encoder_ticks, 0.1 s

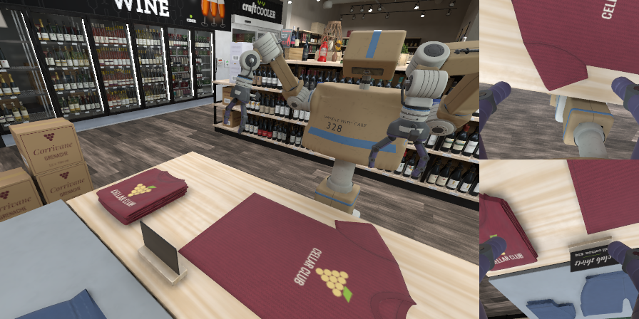R joints 146 20 -140 80 -74 40 67, 471 -340 1209, 20 -12 -97, 37 93 -4, 95, tips 0 -58 146, 0 54 147. L joints 143 17 -121 98 -71 47 -92, 375 193 1173, -1 0 -100, 22 -97 0, 95, tips 0 58 146, 0 -54 147. Torso joints 550. Base. Camera 1120 186 1469, -72 -54 -44, -61 79 3
3710,2281,455,2957,1210,2503,2805,95,0,-58,146,0,54,147,3677,2242,666,3162,1241,2588,998,95,0,58,146,0,-54,147,550,0,0,2048

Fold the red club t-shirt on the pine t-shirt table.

3702,2321,469,3026,1244,2465,2765,82,0,-51,146,0,47,147,3646,2272,673,3193,1247,2541,1071,83,0,51,146,0,-48,147,550,0,0,2048
